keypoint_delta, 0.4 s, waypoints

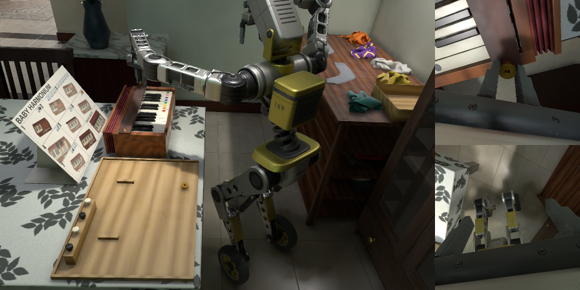R 188 490 1480, 0 100 0, 80 0 60, 110. L -319 681 1368, 0 100 0, -88 0 48, 24. Base. Camera 824, 3 60 80, 100 -6 0

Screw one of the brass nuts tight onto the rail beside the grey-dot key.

R500500500 L500501500535500499465500502
